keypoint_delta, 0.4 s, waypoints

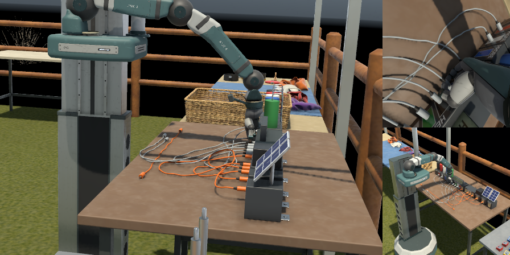R 241 472 1956, 4 80 -60, 12 59 80, 0, tips 20 37 104, 18 58 107, 7 45 62. Base. Camera 498, 1 21 98, 100 -4 0

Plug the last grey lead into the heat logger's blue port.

R494500501498497496499502504t500495502i500504500m500500500 B500500500
